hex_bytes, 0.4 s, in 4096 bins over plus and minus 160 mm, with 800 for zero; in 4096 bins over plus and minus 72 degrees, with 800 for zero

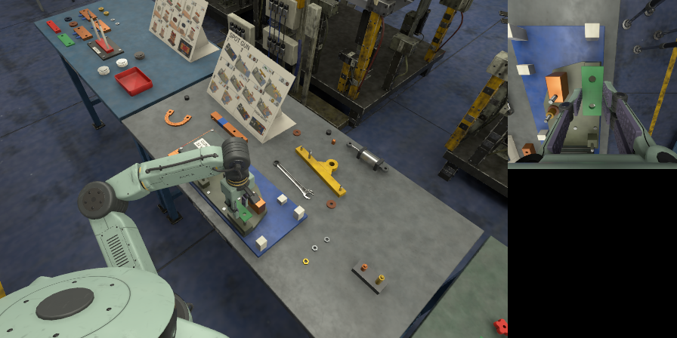R -45 876 542, 0 100 0, -76 0 -65, 33. Base. Camera 1005, 0 79 62, 100 0 0

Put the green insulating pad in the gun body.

7F880C85880980A7F6D1F800800800
